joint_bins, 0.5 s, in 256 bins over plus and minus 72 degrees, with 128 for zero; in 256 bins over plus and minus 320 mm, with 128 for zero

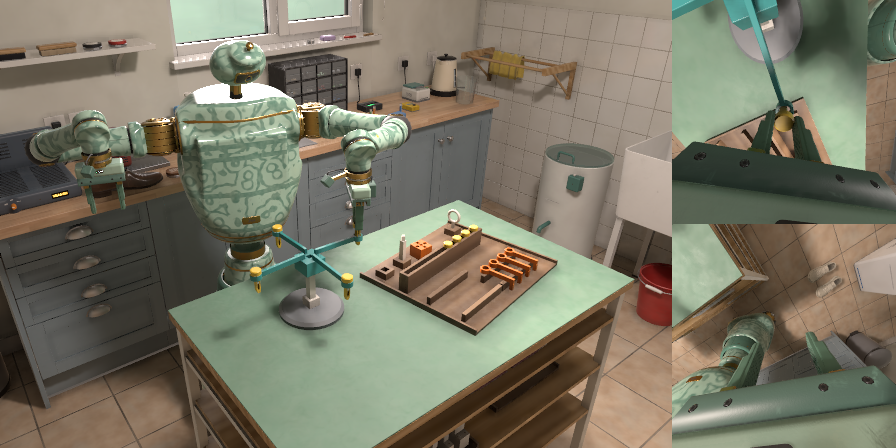R joints 107 84 -75 123 163 -145 98, 336 -394 274, -1 0 -100, 1 -100 0, 60. L joints 103 40 -86 88 135 -120 -12, 531 226 216, 1 0 -100, -98 19 -1, 25. Torso joints 338. Base. Camera 1763 -230 904, -84 27 -47, 31 95 -1

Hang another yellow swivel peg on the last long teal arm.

128 128 128 128 128 128 128 139 123 128 129 129 122 132 126 1 128 128 128 128
